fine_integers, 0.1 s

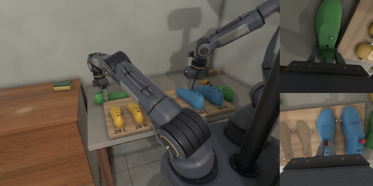R 367 -115 104, 21 -4 -98, -18 -98 1, 13. L 629 296 23, -21 -2 -98, -97 -10 21, 50. Base. Camera -195 458 499, 79 -38 -49, -45 -89 -3
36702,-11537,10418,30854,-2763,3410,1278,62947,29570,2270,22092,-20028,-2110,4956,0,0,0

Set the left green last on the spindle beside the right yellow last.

36659,-11561,9180,30905,-2764,3265,0,62983,29555,2301,22053,-20032,-2108,3985,12,-2,6
